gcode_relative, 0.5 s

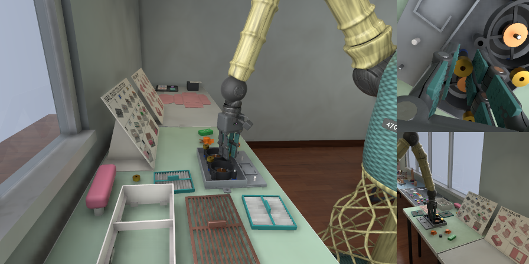R 594 -215 62, 0 0 -100, 93 37 0, 21. Base. Camera 797 507 426, -12 -92 -36, -99 11 4

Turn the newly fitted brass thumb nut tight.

G91 G1 X-0.3 Y-0.4 Z-0.2 A0.3 B-0.5 C-27.7 S17.5
